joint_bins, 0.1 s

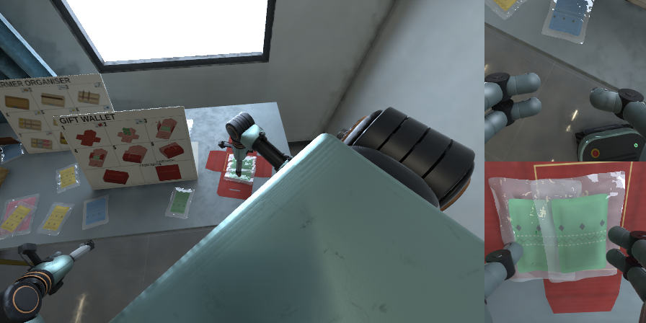R joints -2 16 99 16 -97 54, 409 -322 819, 0 -1 -100, 63 -78 1, 78, tips 0 -49 146, 12 47 147, -12 47 147. L joints -13 15 124 17 -75 87, 468 253 934, 56 -12 -82, -21 -98 0, 40, tips 0 29 130, 12 -28 131, -12 -28 131. Torso joints 803. Base. Camera 101 -45 1548, 37 -34 -87, -68 -74 0

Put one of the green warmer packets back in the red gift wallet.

128 128 126 128 130 127 158 128 128 128 128 128 128 128 128 128 128 128 128 128 128 128 81 128 128 128 128 128 128 128 128 128 128 128 128 128
